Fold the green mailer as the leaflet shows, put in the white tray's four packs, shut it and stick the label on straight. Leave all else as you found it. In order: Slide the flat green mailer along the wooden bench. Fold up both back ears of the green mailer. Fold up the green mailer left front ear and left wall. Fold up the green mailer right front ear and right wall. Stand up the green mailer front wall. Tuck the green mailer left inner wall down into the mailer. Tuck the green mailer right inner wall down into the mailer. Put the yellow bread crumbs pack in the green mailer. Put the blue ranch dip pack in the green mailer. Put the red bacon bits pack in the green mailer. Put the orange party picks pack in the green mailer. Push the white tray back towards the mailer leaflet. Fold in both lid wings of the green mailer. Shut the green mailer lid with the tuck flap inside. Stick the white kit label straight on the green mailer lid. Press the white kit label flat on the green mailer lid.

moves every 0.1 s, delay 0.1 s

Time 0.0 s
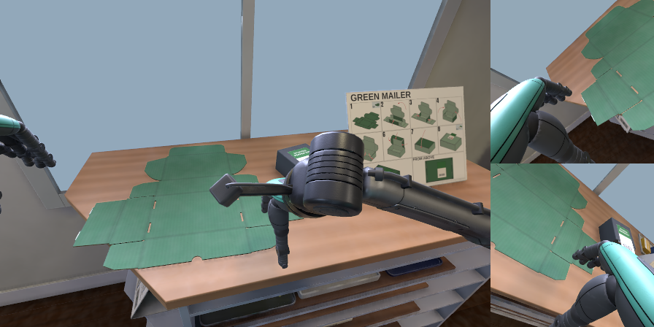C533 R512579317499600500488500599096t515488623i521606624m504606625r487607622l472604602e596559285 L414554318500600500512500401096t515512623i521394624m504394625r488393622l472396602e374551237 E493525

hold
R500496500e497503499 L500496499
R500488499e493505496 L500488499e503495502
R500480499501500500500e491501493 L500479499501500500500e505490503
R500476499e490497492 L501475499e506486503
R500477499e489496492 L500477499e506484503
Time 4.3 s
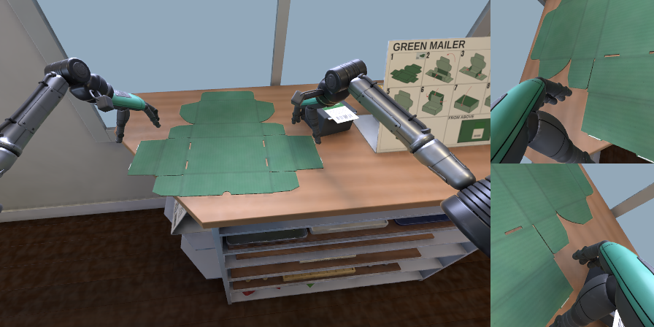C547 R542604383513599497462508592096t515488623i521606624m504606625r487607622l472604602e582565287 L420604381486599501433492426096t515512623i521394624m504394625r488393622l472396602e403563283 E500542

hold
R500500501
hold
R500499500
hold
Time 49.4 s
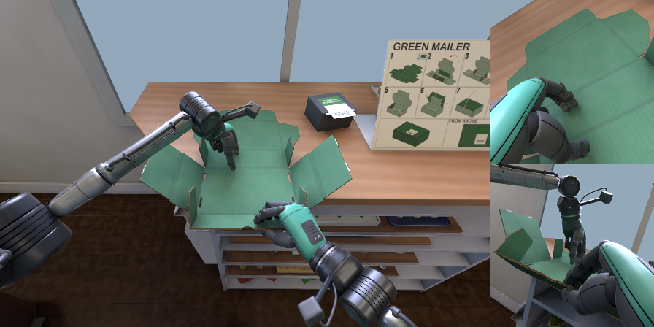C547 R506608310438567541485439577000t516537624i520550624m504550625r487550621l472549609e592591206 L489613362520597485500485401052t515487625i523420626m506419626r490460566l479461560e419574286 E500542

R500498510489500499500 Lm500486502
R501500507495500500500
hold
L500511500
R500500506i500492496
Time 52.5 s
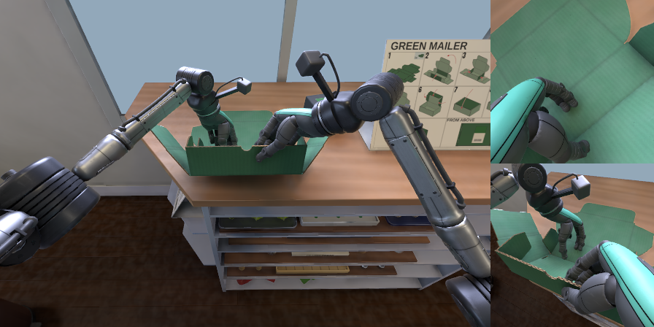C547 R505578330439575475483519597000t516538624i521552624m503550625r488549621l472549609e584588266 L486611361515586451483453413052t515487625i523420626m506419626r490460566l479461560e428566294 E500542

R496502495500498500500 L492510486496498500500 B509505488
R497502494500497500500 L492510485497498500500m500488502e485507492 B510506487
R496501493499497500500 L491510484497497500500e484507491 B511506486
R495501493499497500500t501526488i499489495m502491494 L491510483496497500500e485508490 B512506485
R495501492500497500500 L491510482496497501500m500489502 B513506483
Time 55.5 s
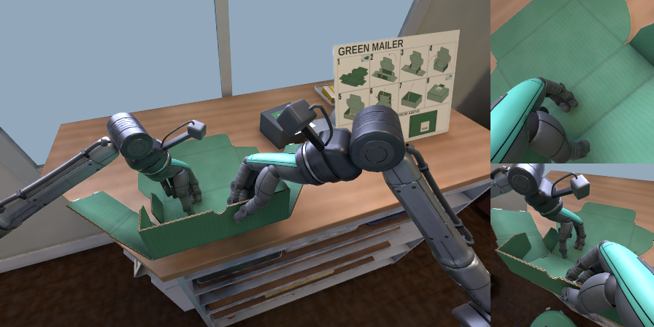C547 R494578298449575458456519587000t515538624i521551624m502550624r488549621l472549609e585591259 L468611322529585457508453412052t515487625i523420626m506419625r490460566l479461560e393573265 E500542

R497501510493500498500 L498501502497502498500
R495501517486500495500 L498501502494504497500
R494500522483500494500 L497504502492504496500
R494501523482501494500 L497505500491504496500m499490502
R494501522483501494500e486485527 L497506499491505497500m500490502
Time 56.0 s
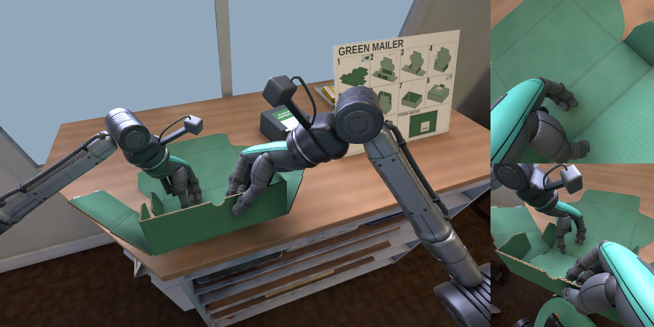C547 R493578303454568443457539581000t515538624i521551624m502549624r488549620l472549609e578588270 L468610323531581450501447415053t515487625i523420626m505417626r490460566l479461560e394573266 E500542

R495501522484500494500m503489494r500500501e492480527 L498507498491505497500m500491502
R495501523485501495500e495477526 L498507498492504496500m500492502
R495501524486501495500m502491494r500499500e495477524 L499508498492504495500m499493501
R494501524487501496500m500493496r500498499e493477522 L499508497492504495500m499493501
R494501524488501496500e491478520 L499507497493504496500m499493501
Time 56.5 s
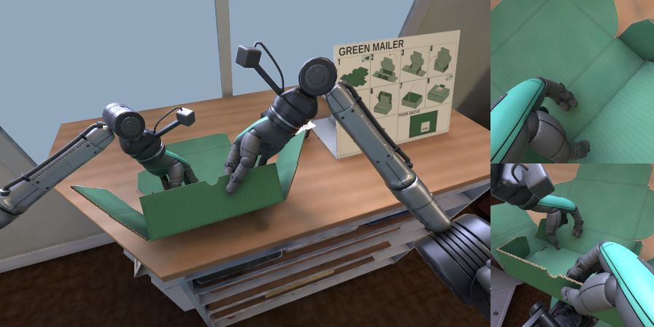C547 R490578312461553425462565566000t516538624i521552625m505549624r488548621l472549609e575576283 L467609323532573440491440421053t515487625i523420626m506418626r490460566l479461560e395573268 E500542

R495502523489501496500e488482517 L499507497493504496500
R495503522490501497500e488483515 L500507497494503496500m499494502
R495504521492501497500e490482514 L500507496494503497500
R496505521494501498500t498525488i499486494m501492495r500499500e488484512 L500507497495503497500
R496506520494501498500e485488510 L500505498495502497500
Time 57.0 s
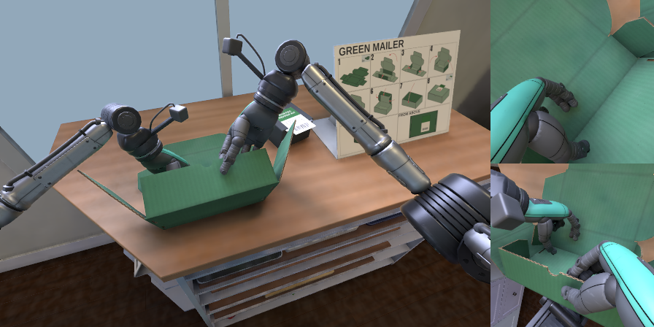C547 R487578321464540416467579552000t517539623i521553625m504549624r488547620l472549609e568567291 L466609323533568434482436425052t515487625i523420626m506420625r490460566l479461560e396574268 E500542

R496507519494501498500e486487510 L499504499495501498500
R496508518495501498500i497485493m500495497r500499500e490485509 L499501501
R497509517497501498500e491484508 L498498504498501500500m500493501
R498510514498500499500e492487506 L495496511500502499500
R499511512498500499500e493491504 L492494518502502499500
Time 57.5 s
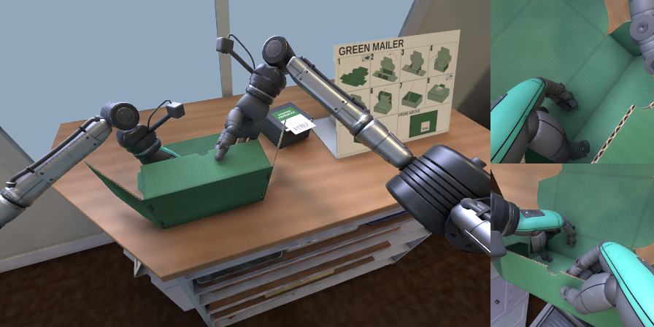C547 R484579329465532412469585544000t518538624i522553625m504547624r488545620l472549609e562559296 L465608325534565432479434428054t515487625i523420626m506415627r490460566l479461560e397573270 E500542

R499512510498501499500t495527487r500499500e494494503 L490494522504502499500m500502499
R500512509t500526488i498487494m500497498e495495502 L489493524505503499500m500506499
R500512508499501498500e495495502 L489493525505503498500m500506499
R500512506t499527488e495496502 L490494523505502499500m500504499
R500511504 L494497514503501499500
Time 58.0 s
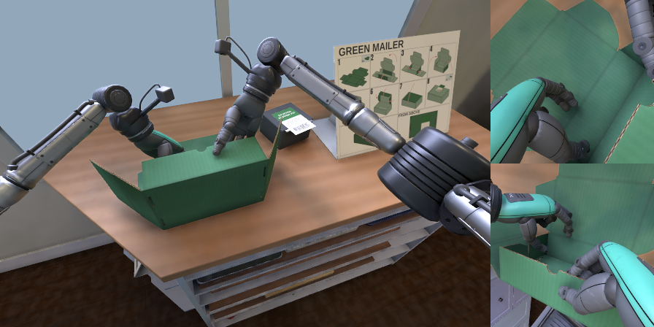C547 R483580333465529411470587540000t521537624i522552625m504546622r488544620l472549609e558554298 L459605337532569435474441424052t515487625i523420626m506419626r490460566l479461560e400570275 E500542

L498498505
hold
hold
L491493516501500499500
L480486530502499497500
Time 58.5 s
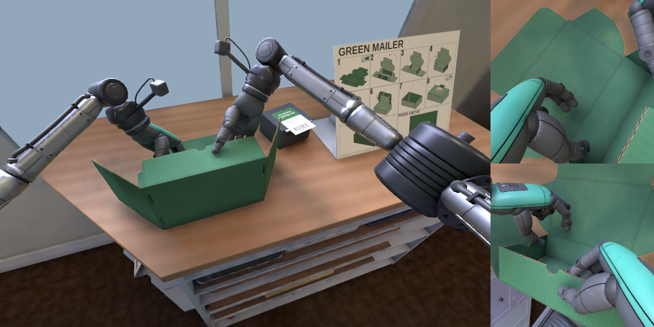C547 R483581334465529411470587540000t522537624i522552625m504545622r488544620l472549609e557554298 L457604340533570436473442423052t515487625i523420626m506420625r490460566l479461560e401569277 E500542

L469485527504496494500
L460489516507495491500
L453492505508494489500
L451494497508494488500
R501509500 L452495491507494488500
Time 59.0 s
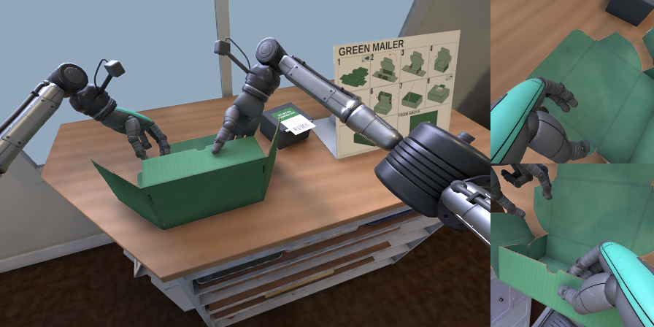C547 R483581334465529411470587540000t522537624i522551625m504545622r488544620l472549609e557554298 L438597349548570447472455415052t515487625i523420626m506420625r490460566l479461560e393567271 E500542

L455496485507494488500
L458498477506494488500
L462499471506494488500e475496455
L470499466506494488500e476492451
L478499464505495488500e479487450
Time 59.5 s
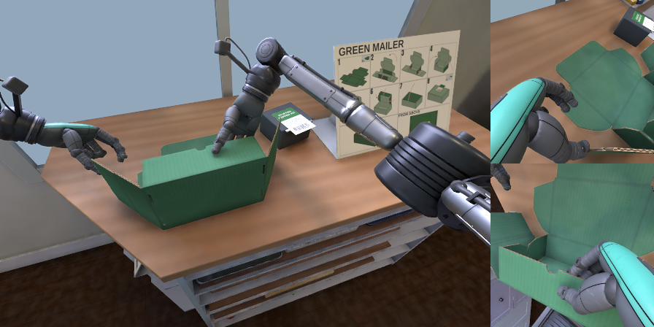C547 R483581334465529411470587540000t522537624i522551625m504545622r488544620l472549609e557554298 L415595338568563463474474407052t515487625i523420626m506420625r490460566l479461560e380566247 E500542

L488500464504495489500e485489453
L498501466503495490500e496503456
L504502467503496490500e508521458
L512503466504495490500e517530456
L522505466505494489500e523529453
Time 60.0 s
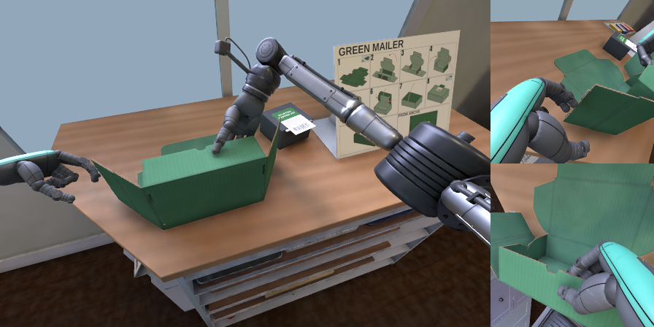C547 R483581334465529411470587540000t522537624i522551625m504545622r488544620l472549609e557554298 L413594320582551476480487403052t515487625i523420626m506420625r490460566l479461560e379570222 E500542

L518503477503495492500e517518467
L508501492
hold
L500501502500501500500
hold
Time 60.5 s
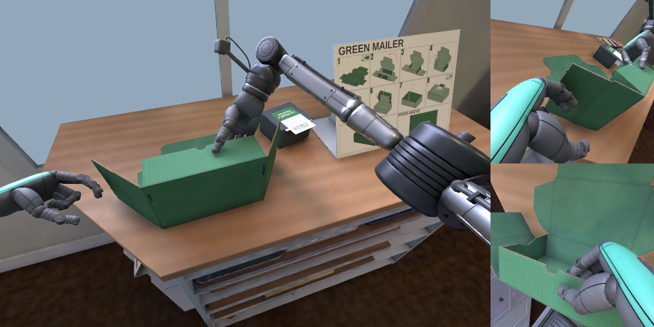C547 R483580334465529411470587540000t522537624i522551625m504545622r488544620l472549609e557554298 L419595312588544483484492402052t515487625i523420626m506420625r490460566l479461560e384575214 E500542

hold
L501499503
L503499506500501500500
L513500513500503497500
L526501520501505493500
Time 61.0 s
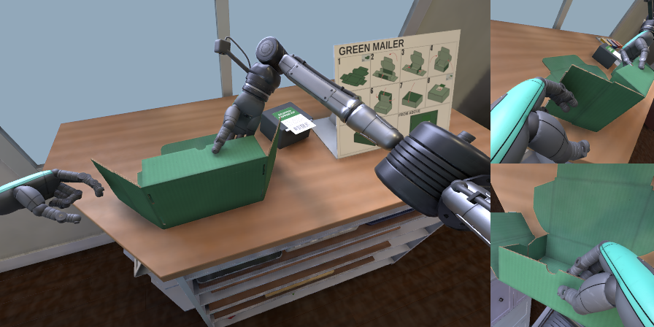C547 R483580334465529411470587540000t522537624i522551625m504545622r488544620l472549609e558554298 L420595314588544481483493402052t515487625i523420626m506420625r490460566l479461560e383575217 E500542

L534501524502506491500
L536501525502506490500
L535501524502506490500
L535501523502506490500
L530500520502509490500
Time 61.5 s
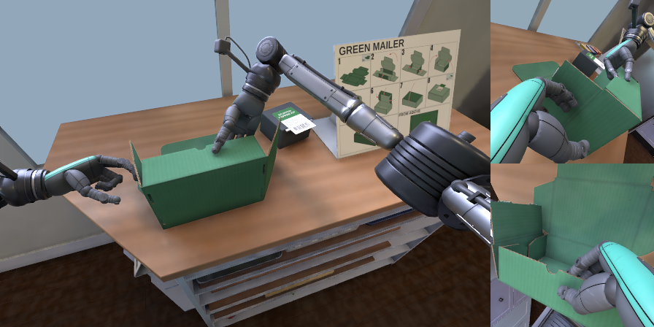C547 R483580334465529411470587540000t522537624i522551625m504545622r488544620l472549609e558554298 L438595325591529471470500405051t515487625i523422626m506420625r490460566l479461560e390584234 E500542

L525500515502513490500i502493500
L521501509501516493500i502491500
L515501505500518497500i502494500
L510500502499519499500
L508500500499519500500
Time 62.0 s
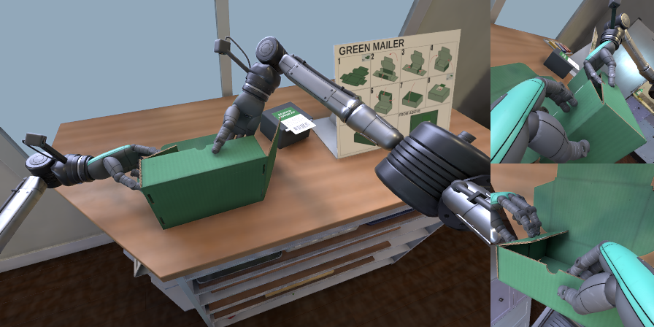C547 R483580334465529411470587540000t522537624i522551625m504545622r488544620l472549609e558554298 L449595331583517448446506416053t515487625i524417625m506420625r490460566l479461560e399586255 E500542

L507501499499519501500
L507501498499520502500i500501500
L508501495499520502500
L509501492499520502500i499502500
L510502490499520502500i499502501
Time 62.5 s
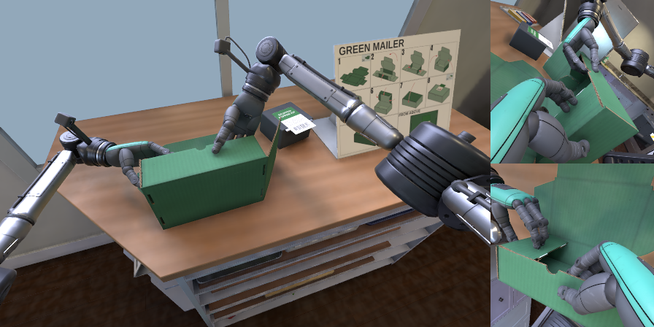C547 R483580334465529411470587540000t522537624i522551625m504545622r488544620l472549609e558554298 L451595328559517421420504440053t515487625i525417625m506420625r490460566l479461560e407581271 E500542

L509501489500519502500i499502501e510488520
L506501492500513501500e505489513
Le502495505
hold
L501502499500501501500
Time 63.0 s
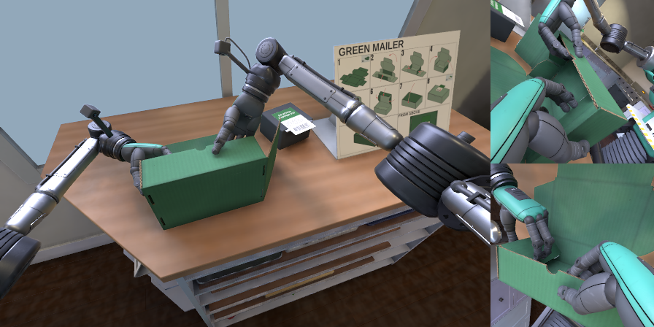C547 R483581334465529411470587540000t522537624i522551625m504545622r488544620l472549609e557554298 L453595325540517410409502459051t515487625i523422626m506420625r490460566l479461560e410577277 E500542

hold
Li501497500
Lt500499500i501500500m500501500
L502501498t500495500m500505500
L502501498500502500500
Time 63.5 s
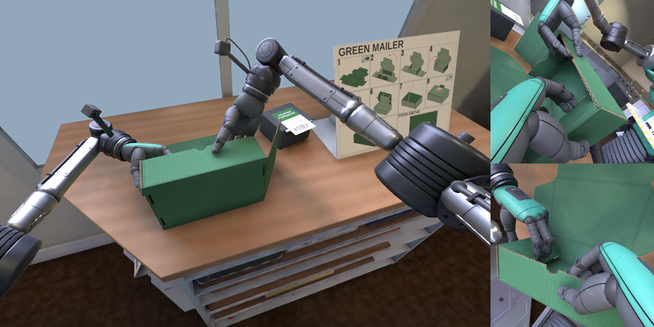C547 R483581334465529411470587540000t522537624i522551625m504545622r488544620l472549609e557554298 L453595325540517410408501460051t515486625i524422625m506420625r490460566l479461560e411577278 E500542

Lt500495500i500499500m500505500e497497502
L502501498500502500500t500501500m500505500
L501501498t500492499i499504500m500503499r500500499l500500499
L500502498r500500498l500500498
L499502498
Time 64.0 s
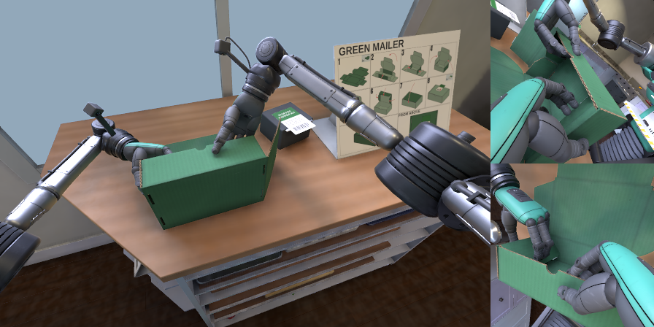C547 R483581334465529411470587540000t522537624i522551625m504545622r488544620l472549609e557554298 L454595324537518409407502463043t515483625i523424625m506426625r490460566l478461559e410576278 E500542

L498501498t500491499i500505500m500504500r500499498l501500498
L498501498i500506499m500505499r500499498
Lt501491499i500507499m500506499
L498502499t501490498i499508498m500507498r500500498l500499499
L498501499t501489498i499508499
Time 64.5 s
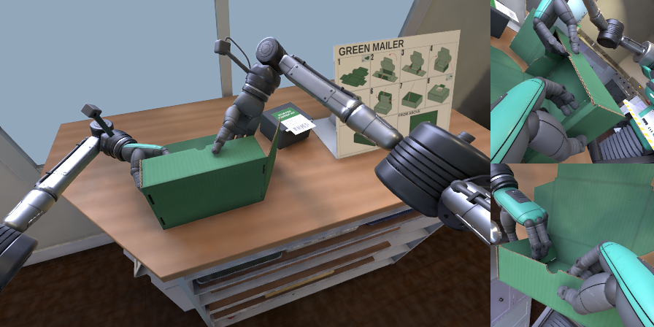C547 R483581334465529411470587540000t522537624i522551625m504545622r488544620l472549609e557554298 L453595323537518409407502463037t515479624i524425625m506427625r490459563l479461557e409576278 E500542

L498501499499499500500t501488498i499508499m500507499l500500499
L499501499t501488498i499508499m500507499l500500499
L499501499500499500500t501488497i499509498m500507498r499500499
Lt501486497i499509498m500508498l500500499
L499500500t501486497i500509498m500508498r500499499
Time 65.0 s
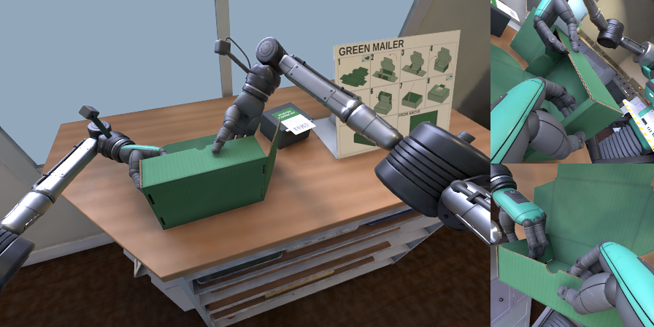C547 R483581334465529411470587540000t522537624i522551625m504545622r488544620l472549609e557554298 L452595322538517409407501462025t515473623i523431625m506433624r490459561l479460555e408576277 E500542

L499500500t501485496i500509498m500508497
L499501500t501484496i499509498m499508497r500499499
L499500500500499500500t501483495i499509498m499508497l500499499
Lt501483495i499509498m499508497
Lt502483494i499509497m500508497r500500499
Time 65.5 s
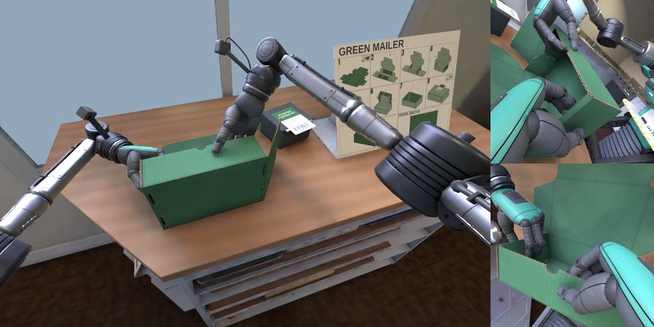C547 R483581334465529411470587540000t522537624i522551625m504545622r488544620l472549609e558554298 L451595322538517409408501462016t515468623i523437624m506438623r490458560l478460555e408577276 E500542

Lt502482494i499509497m500508497
Lt502481493m500508497r500500499l501500499
L502501502t503479493i499508498m500508497
Lt503478492i499508498m500508497r500500499
Lt503477492i499508498m499508497
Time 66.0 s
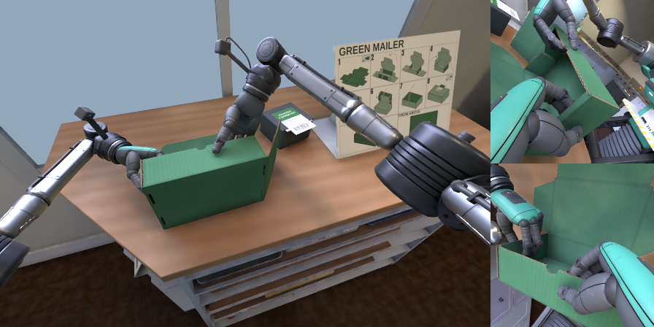C547 R483581334465529411470587540000t522537624i522551625m504545622r488544620l472549609e558554298 L450595322538517409408501462007t515465622i523442623m506443623r490458559l479459553e408577276 E500542

Lt503476490i499508497m499509496l500500499
Lt503475490i499509497m499509496r500499499
L503500502500499500500t503474488i498509496
L502500501t503472488m500510495
L502500500500499500500t503472487i498510496r500500499
L501500500500497500500t504471487m499511494l500499499
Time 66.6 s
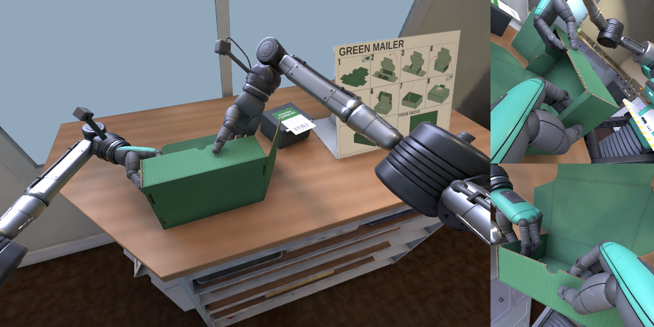C547 R483581334465529411470587540000t522537624i522551625m504545622r488544620l472549609e558554298 L450595322538517409408501461004t515463623i523444624m506445623r490457558l478459552e407577275 E500542

L500500500500494499500t504471486i498511495m498512493
L499500500500491498500t504470485i498512494
L499500500501489498500
L499500500501488498500i498514494m500514492r499499499e484504481
L499500501500489498500
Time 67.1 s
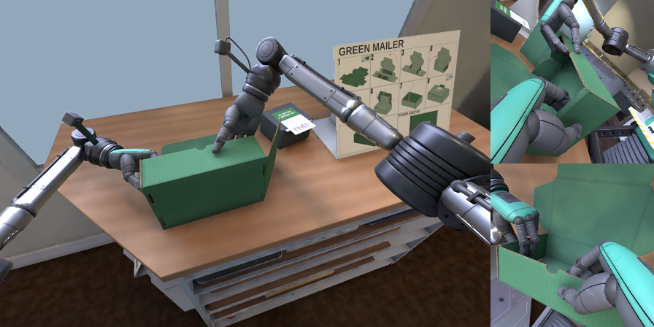C547 R483581334465529411470587540000t522537624i522551625m504545622r488544620l472549609e558554298 L449595321551517416414504449003t515461622i524443624m505443624r490458557l478458551e401579268 E500542

L498500501500489498500
L498499500500488498500
L498499501500489498500t503473486m496516490
hold
hold
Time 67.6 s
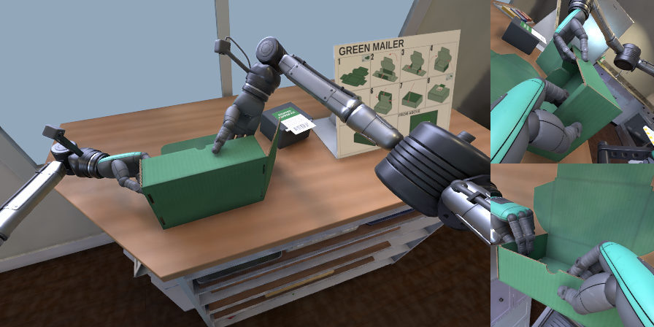C547 R483581334465529411470587540000t522537624i522551625m504545622r488544620l472549609e558554298 L449595321566516426425506434003t516460622i524442625m509442625r490457556l478458551e396581260 E500542

R501508499501500499500 L500497502502499500500
R503499493507501501500 L500492499508499502500
R504490487513502503500 L500486497514500505500
R504488483516502505500 L500483497518502506500t503474488i496516493m495518489
R502492484516502505500t498524489i497485493m501496498 L499487498519502505500
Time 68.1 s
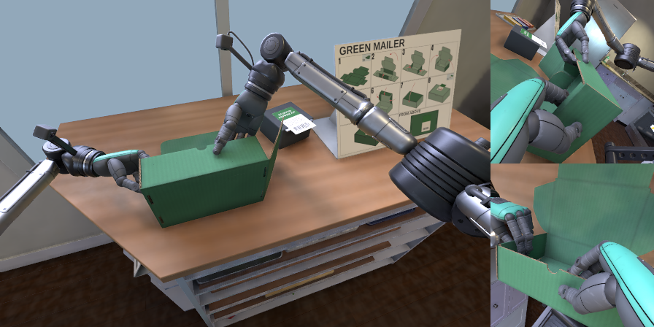C547 R484578330462538416468580551000t521539623i522553625m504547623r488544620l472549609e569557294 L449592320565529430425512436003t516460622i524442625m510443625r490457556l478458551e392578256 E500542

R499496487516503505500t498523490 L496491501519502504500
R496499489516504505500t499522490i499484493m501494496 L493494505518503504500
R494503492515505504500 L491497508518504504500
R492505494515505504500m500492496 L491498510518504504500
R491507495515505504500e515505491 L490498510518504504500
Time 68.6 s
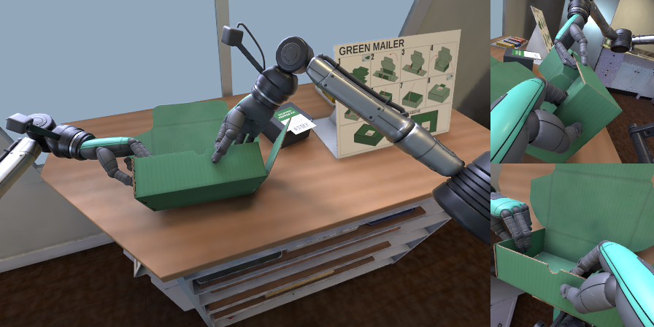C547 R483577325453557432467559573000t520540623i519553625m505548624r488545620l472549609e580562289 L445590322556558441418525448003t516461622i522442625m509443625r490457556l478458551e391575259 E500542

R490508495515505504500 L490498510519504503500
R488510496516506503500 L489500511519504502500
R486512497516506503500 L488502512518504502500e498494505
R485515498515505503500 L487504513518504502500i498517492m496518488
R483517499515505502500 L486505513518505501500
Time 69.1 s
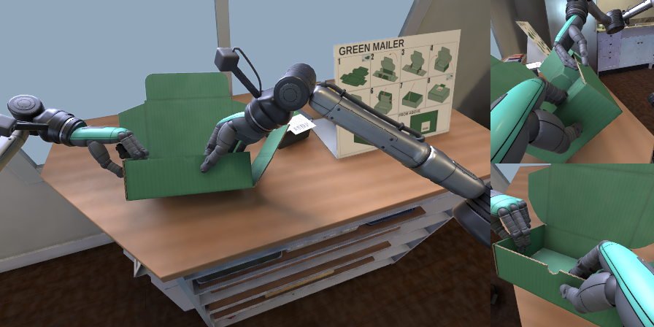C547 R477582324444570456472534590000t520540623i519552625m505548624r488545621l472549609e585565285 L438592329546579460412534467003t516461622i522442625m509443624r490457556l478458551e390572262 E500542

R482518500516506502500 L486505513518505500500
R481518500516506502500t500523490i501486494m500492495 L486506512519504500500t505474488m500517489
R482520499516505502500 L486508511519504500500
R482521499516505502500 L487509509519504500500
R484524499516505501500i497488495m500492495 L489512507519504499500m502516490
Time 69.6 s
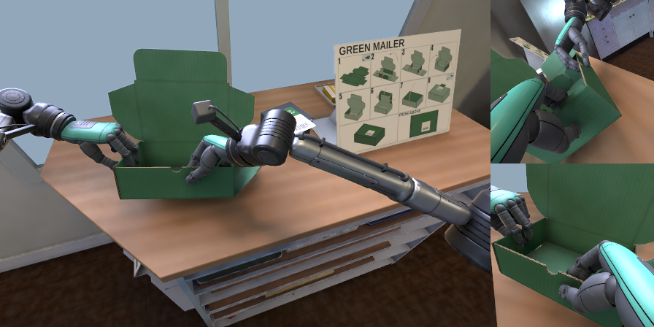C547 R468592325438577483480505598000t521539624i524552625m505548624r488545621l472549609e583573281 L430596337539591486408538489003t513461622i522442624m502443624r490457556l478458551e391572262 E500542

R485526497516503501500 L490515504518503498500
R488531495517502500500e492522484 L492520501518502498500
R491533495516502500500t499524489m498490493e494522482 L494521498518502498500m505515491
R494522496510501500500 L497513498511501498500
Rt499524489m499492495 Lt507475488m504517490
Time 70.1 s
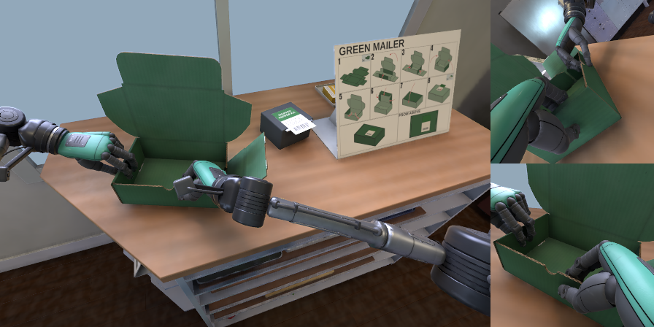C547 R462604325437577509486477596000t522539624i523552625m505547623r488545620l472549609e579584274 L425606339539591515408538507004t513461622i521443624m503442625r489457556l478458551e389576256 E500542

Rm501494497
hold
Rt499518493i498491496m501496498
Rt500506498i499497499m500498499 L501505499497500500500
R500509502t500499500i500501500m499500500r500501500 L501511500496500500500
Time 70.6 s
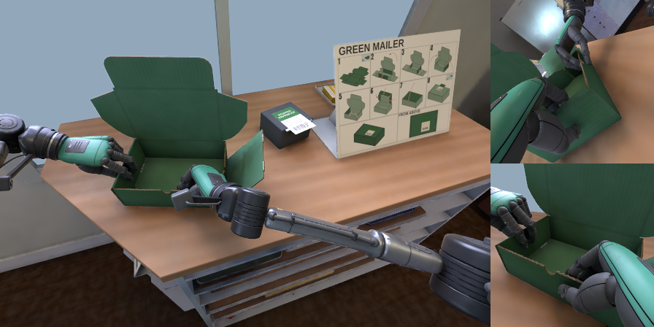C547 R462605325437577510486476596000t522539624i523552625m504548623r488545621l472549609e579584274 L425607340540590516408539508003t512461622i521443624m500443624r490457556l478458551e390576256 E500542

R499508503t500498500m500501500r500502500l500502500 L501511499
R499506502t499497500i500501499m500501499r500502500l500503500
R499498502500500500500t498497500i500501499m500502499r500503500l500504500
R500489502t497494501i500507500m499508501r500508500l500506500
R502471502t495488501i499512501m500514502r499520502l499515500 Lt506475489m505517489
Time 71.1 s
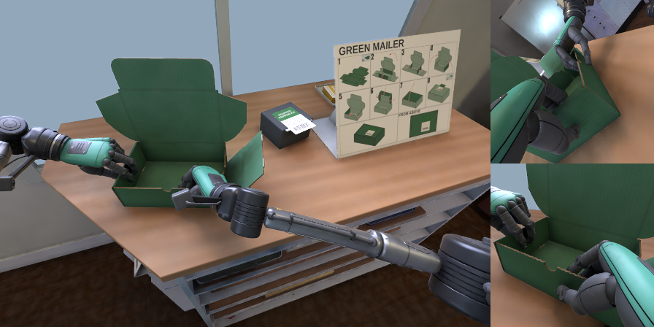C547 R462605325437577510486477596002t522536623i523555625m503550622r488548620l472553609e579583274 L425608340540591514408539507003t513461622i521443624m500443624r490457556l478458551e390576257 E500542

R505458502t495484501i499516501m500516502r500523501l500520500e505484513
R514456500t496486500i499514500m501518502r500515500e513480511
R522462497t497493500i499509500r500510500l501511500e520482505
R516477498r500506500e514489501 L502506499498500500500
R506493500i499501500
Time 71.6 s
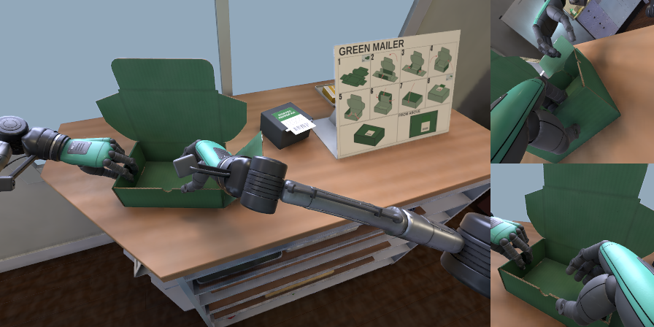C547 R469585325437577510486476596041t516518624i522575626m503574625r487573622l472576610e585575278 L425608340540591514408539507003t512461622i521443624m500443624r490457556l478458551e390576257 E500542

hold
hold
Lt506476490i499517492m505518489
hold
R500500501
